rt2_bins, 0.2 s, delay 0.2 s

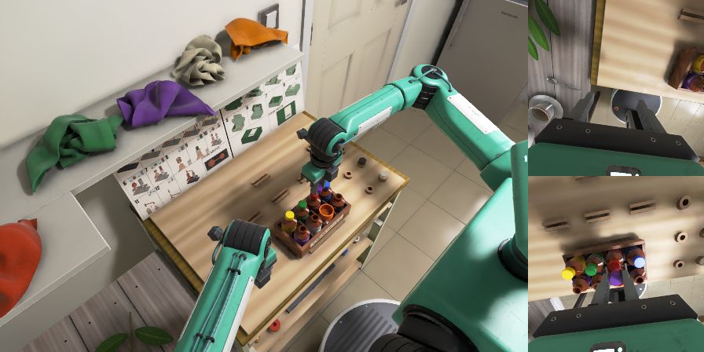R 496 -22 165, 0 -1 -100, 1 -100 1, 23. L 407 306 183, 0 0 -100, 1 -100 0, 80. Base. Camera 163 466 953, 47 -40 -79, -68 -74 -3

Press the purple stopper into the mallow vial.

0 114 160 124 128 128 128 226 128 128 128 128 128 128 69 128 128 128
